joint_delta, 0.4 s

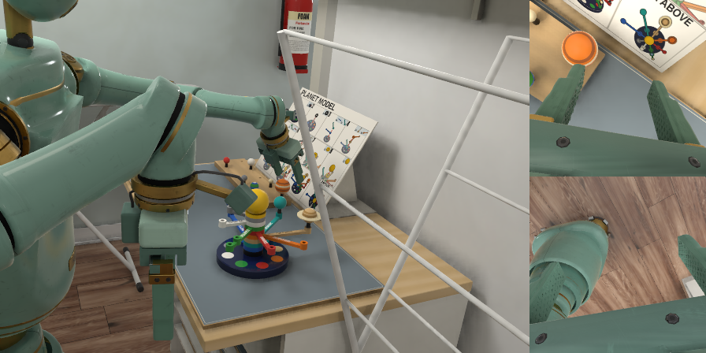R joints 139 88 -109 134 150 -128 93, 338 -367 245, 0 0 -100, 0 -100 0, 110. L joints 78 47 -69 88 79 -105 -70, 634 357 116, 38 31 -87, 62 -78 0, 62. Torso joints 252. Base. Camera 353 -890 601, 16 92 -36, 99 -15 7

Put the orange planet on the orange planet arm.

R500499500500500500500500 L466577529489474630309500 B500500500
